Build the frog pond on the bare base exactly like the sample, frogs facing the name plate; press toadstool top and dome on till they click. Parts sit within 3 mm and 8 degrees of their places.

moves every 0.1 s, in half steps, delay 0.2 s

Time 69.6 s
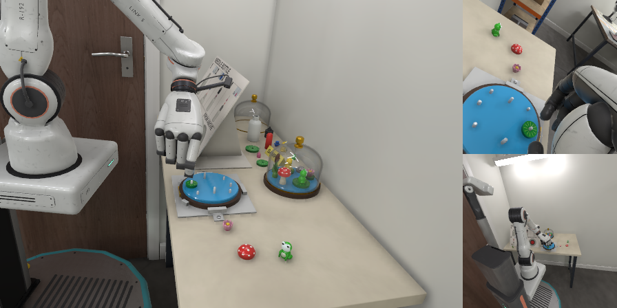C524 R483598434502600498505498400021t524536655i524597657m509561605r486557593l470557581e397470443

R465476601502480496500l500499502
R464486602503480497500
R464496599504480499500l501499501
R465504601504480499500
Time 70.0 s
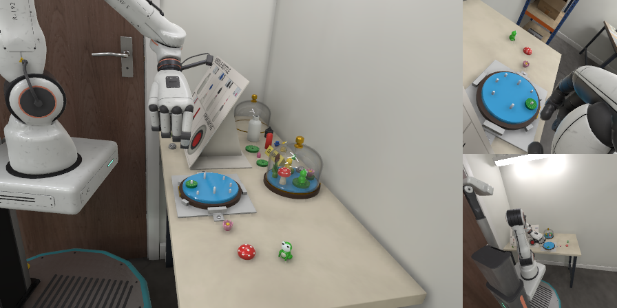C524 R476589453507600498519496402022t524536655i524597657m509562606r486557594l469556583e387470439

R465510601504480499500
R464520599504480499500
R465530598506480498500
R469544590506480498500
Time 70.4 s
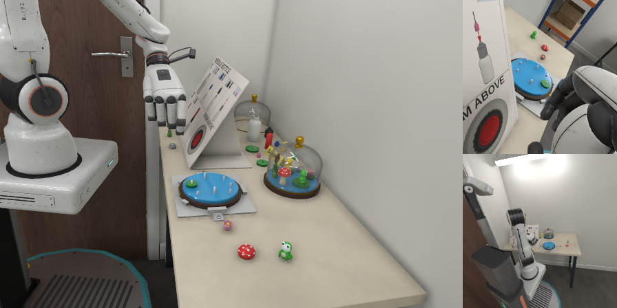C524 R467590478510599499535495406022t524536655i524597657m509562606r486557594l470556584e390470440

R475558569504482499500
R482562547504484499500
R491554523506488500500
R497536508506492500500
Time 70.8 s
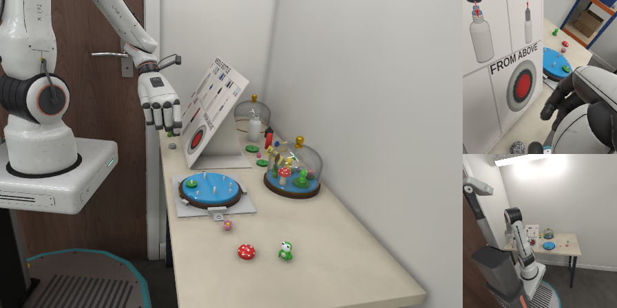C524 R462599494513599501546495411022t524536655i524597657m509562606r486557594l470556584e396471451

R500516500
hold
hold
R506504500
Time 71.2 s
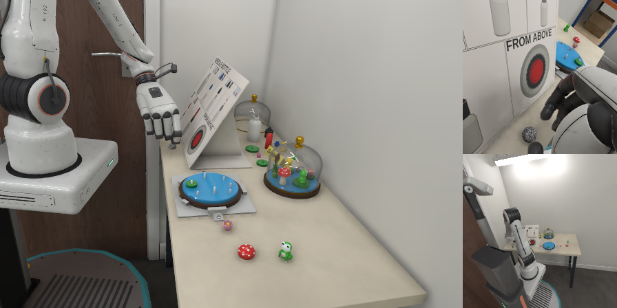C524 R461607498513599504551496414022t524536655i524597657m509562606r486557594l470556584e398472456

R511510504
R508520503
R503524500503500500500
R500522497
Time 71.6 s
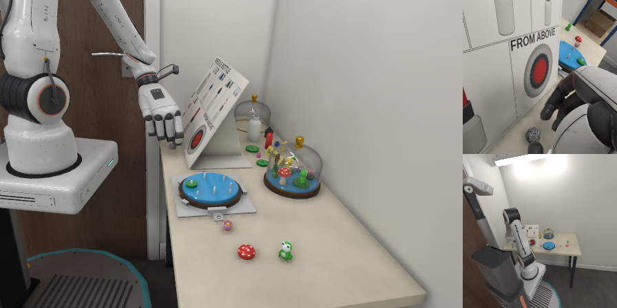C524 R462609498513599504551497414022t524536655i524597657m509562606r486557594l470556584e399472457

R500516497t500503500i500497500
R500510500500498500500t500506500i500495500
Ri500495500
Ri501494500
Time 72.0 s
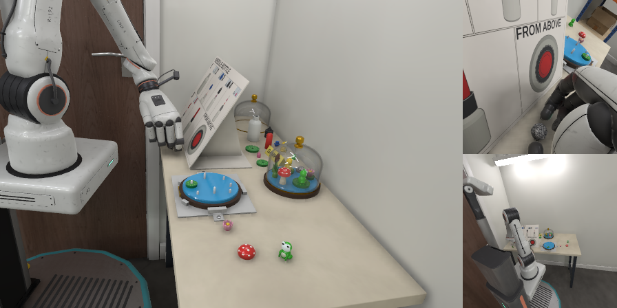C524 R462613498513599505551498414022t524536655i524597657m509562606r486557594l470556584e401473461

Ri501494500
Ri501494500
Rt500502500i500494500
Rt500503500i500494500
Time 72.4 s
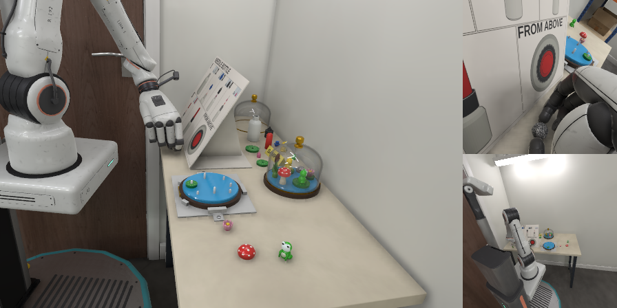C524 R462613499513599505552498414013t524542655i525590657m509562606r486557594l470556584e401473461

Rt500504500i500494499
Rt501500500i500499499
Rt501502499i501497498m500500498r500500498l500500499
Rt501504498i501495497m500499495r500500496l500500496
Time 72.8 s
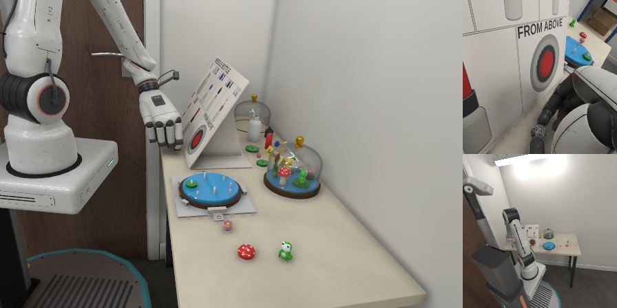C524 R462613499513599505552498414008t524543655i525585658m509562605r486557594l470556584e401473461

Rt500506498i501493497r500500496l501501496
R500496497m500500495r500500496l501501496
R500482497t501507498i501493498m500500495r500500496l501501496
R499464496r500500496
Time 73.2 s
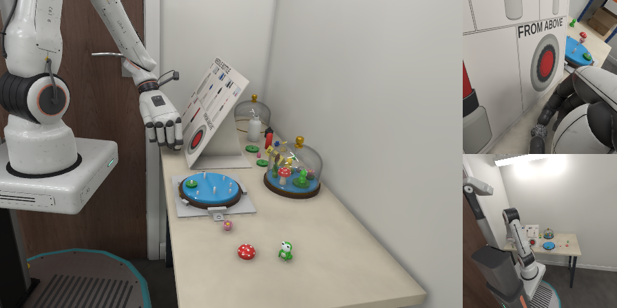C524 R462614499513599505552498414007t524544654i526584656m509561601r486557591l470556581e401473461

R501448492504496507500m500500496r500501496l500501497
R504440483507492515500m500500496r500501496l500501497
R508436472513488521500
R510436460515486527500m500500496r500501496l500501497
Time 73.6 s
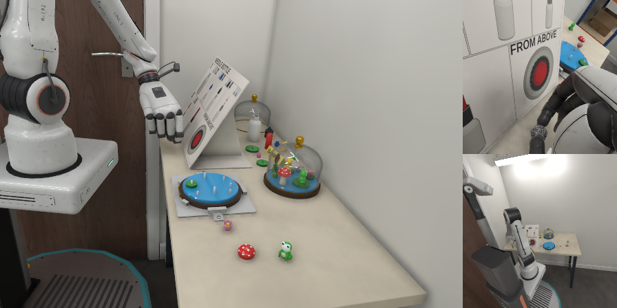C524 R462605497509599507553501415007t524544655i525583657m509561595r486557585l470557576e398471454

R512450443513484528500
R516464429512482529500m500501497r499501497l500501498
R516484418511480528500
R518498411508478528500m500502498r499502499l500501499
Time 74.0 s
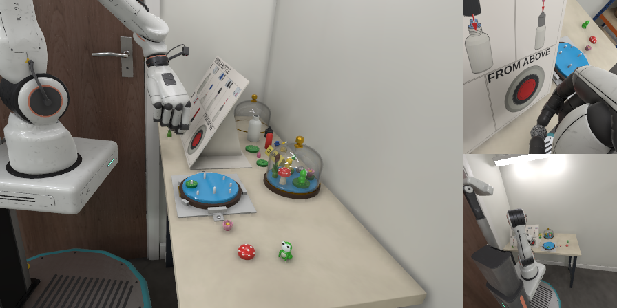C524 R463593488487598518560522423007t524544655i525583657m509561591r486558581l469559573e386470437

R519504405505476525500
R520504404503472519500
R522502402499468514500r500502499
R522500405498466510500
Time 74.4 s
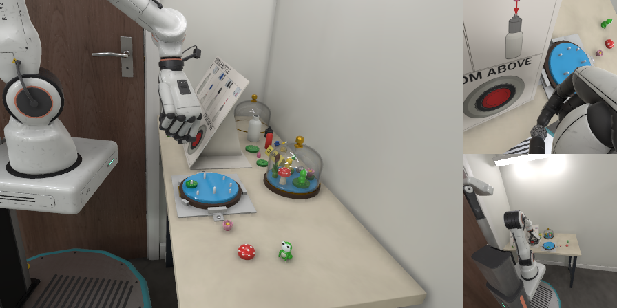C524 R466592469464591521566541437008t524544655i525583657m509564589r486560580l469560572e380471436

R520498412497464505500
R519496418496464498500
R517494428496464493500
R517492433498464491500
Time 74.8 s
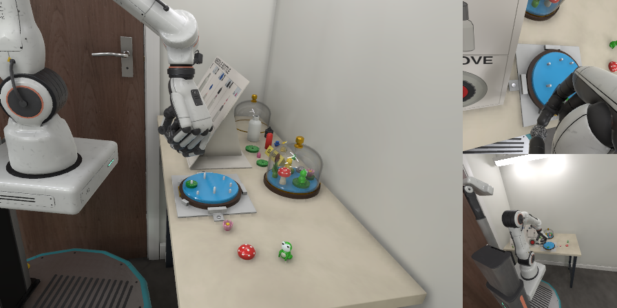C524 R470592451454588513575547454008t524544655i525583657m509564589r486561579l469560572e382471440

R516490439499464490500
R517490443500464487500
R518486448501466486500
R519484452504466486500
